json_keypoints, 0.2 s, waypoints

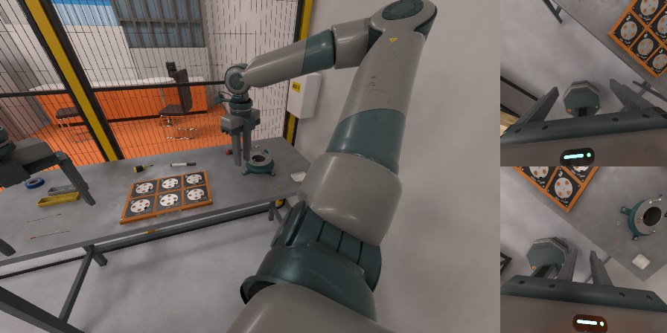R 364 -543 231, 0 0 -100, -26 -96 0, 32. L 582 -109 260, 0 0 -100, 0 -100 0, 128. Camera 95 -82 578, 37 -73 -58, -89 -46 0
{"right": {"points": [364.1, -543.8, 351.3, 370.5, -518.4, 231.4, 356.9, -568.2, 231.2]}, "left": {"points": [581.8, -109.7, 380.4, 581.6, -183.5, 260.3, 581.6, -35.5, 260.6]}}

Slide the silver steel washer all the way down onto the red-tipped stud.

{"right": {"points": [372.5, -571.7, 326.0, 384.3, -549.0, 205.9, 360.6, -594.9, 206.1]}, "left": {"points": [581.7, -109.3, 380.5, 581.5, -183.2, 260.4, 581.5, -35.2, 260.6]}}
